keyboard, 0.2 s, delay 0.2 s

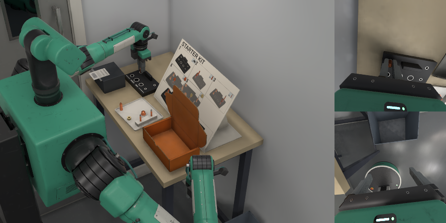R 110 1432 1152, 0 100 0, 56 0 -83, 110. L -127 1397 1950, 1 100 0, 56 0 -83, 12. Base. Camera 1436, 0 65 76, 100 0 0

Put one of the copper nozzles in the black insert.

L> f1 w1 x4
